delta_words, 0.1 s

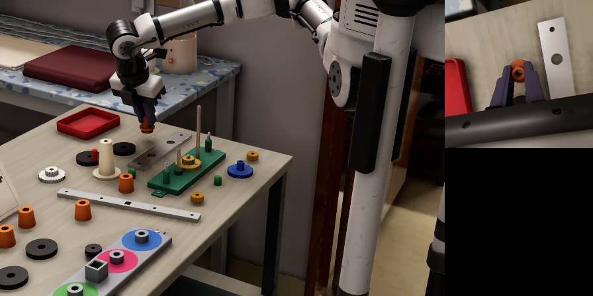R -145 660 1544, 18 92 34, 89 0 -46, 15. Base. Camera 716, 2 43 90, 100 -4 0

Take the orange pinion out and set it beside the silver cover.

R left 4 down 17 away 3 tipaway 0 close 15 B500500500
